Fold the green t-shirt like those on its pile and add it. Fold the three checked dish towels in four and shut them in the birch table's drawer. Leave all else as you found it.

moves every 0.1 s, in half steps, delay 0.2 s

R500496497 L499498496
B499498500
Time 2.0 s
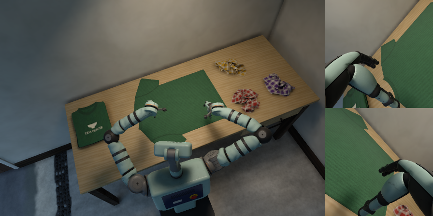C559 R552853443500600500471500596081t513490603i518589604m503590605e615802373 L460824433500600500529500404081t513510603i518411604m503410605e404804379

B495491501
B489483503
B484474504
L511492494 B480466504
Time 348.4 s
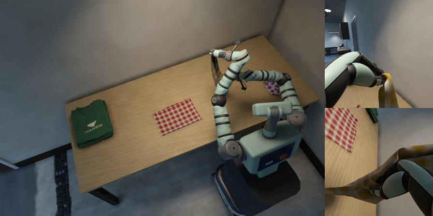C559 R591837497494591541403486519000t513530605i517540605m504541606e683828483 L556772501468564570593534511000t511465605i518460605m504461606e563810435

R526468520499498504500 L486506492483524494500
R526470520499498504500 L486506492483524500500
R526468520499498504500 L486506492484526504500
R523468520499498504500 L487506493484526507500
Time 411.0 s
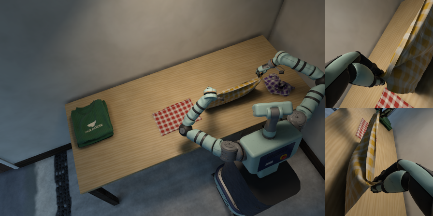C559 R646839502500600504400500507000t513536605i518541605m504538605e729811462 L555839465500600505495505400000t507463604i518462604m502458607e512847406

R510516482 L507514482
R508516483 L507514482
R508516483 L506516480
R510514484 L504514482
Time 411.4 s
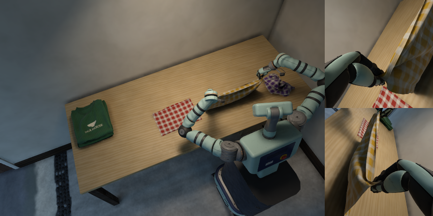C559 R648842499500600504400500507000t513536605i518541605m504538605e732812459 L556842461500600505495505400000t507463604i518462604m502458607e511849404

R507508490 L503506489
hold
hold
hold
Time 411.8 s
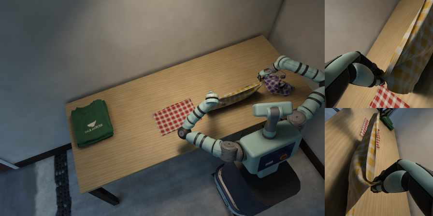C559 R649844497500600504400500507000t513536605i518541605m504538605e734812458 L557844459500600505495505400000t507463604i518462604m502458607e510850402

hold
B498500500
B489500500
R501496496 B474500500
B460500500
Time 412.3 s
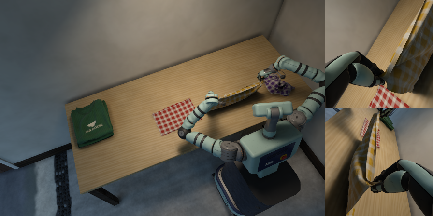C559 R650845495500600503400500507000t513536605i518541605m504538605e734812456 L558845458500600504495504400000t507463604i518462604m502458607e511850400

B453500500
B454500500
L497500500 B464500500
B479500500
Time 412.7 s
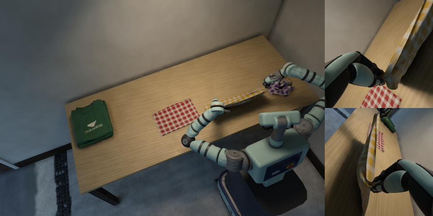C559 R658843476500600504400499507000t513536605i518541605m504538605e742812438 L566843439500600506495506400000t507463604i518462604m502458607e518850383

hold
hold
hold
hold
